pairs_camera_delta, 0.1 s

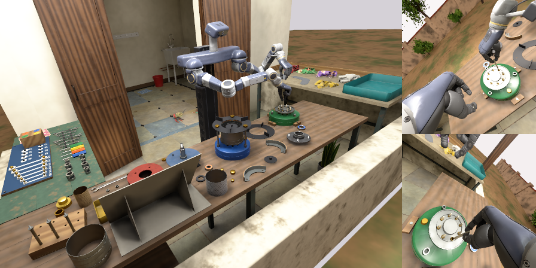R 598 -254 1630, 15 86 48, 94 -27 20, 0, tips 15 37 125, 16 54 126, 7 44 66, -10 42 59, -22 40 53. L 643 -434 1745, 8 88 47, -45 -39 80, 10, tips 15 -29 125, 15 -64 125, 7 -43 74, -10 -40 66, -21 -39 60. Base. Camera 782, -9 -88 -47

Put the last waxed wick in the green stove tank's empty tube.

R: position x=+2 y=+11 z=+8 rotation rx=+0.0 ry=+0.0 rz=-0.1 thumb thumb_x=+1 thumb_y=+8 thumb_z=-3 index index_x=+1 index_y=-7 index_z=-2 middle middle_x=+0 middle_y=+0 middle_z=+0 ring ring_x=+0 ring_y=+0 ring_z=+0 little little_x=+1 little_y=+0 little_z=+1 | L: position x=+0 y=+0 z=+0 grip=-1 thumb thumb_x=+0 thumb_y=+0 thumb_z=+0 index index_x=+0 index_y=+1 index_z=+0 middle middle_x=+0 middle_y=+0 middle_z=+0 little little_x=+0 little_y=-1 little_z=-1 | base forward=+0 left=+0 turn_left=+0.0
